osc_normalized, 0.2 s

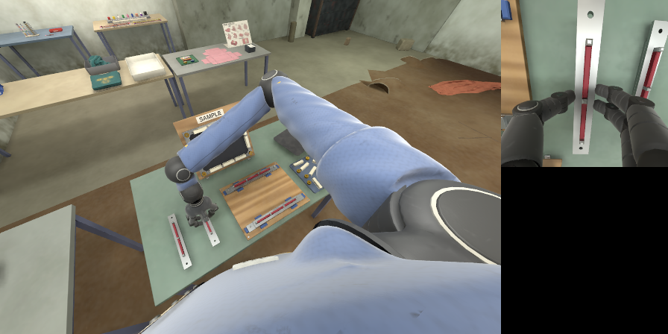R 484 58 80, 0 3 -100, -14 99 3, 30, tips 0 -27 176, 15 26 178, -15 26 178. Base. Camera 127 -31 872, 56 -24 -80, -39 -92 0

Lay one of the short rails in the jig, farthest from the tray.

[0.004, -0.330, 0.045, 0.000, 0.000, 0.000, 0.79, 0.000, 0.000, 0.000, 0.000, 0.000, 0.000, 0.000, 0.000, 0.000, 0.000, 0.000, 0.000]
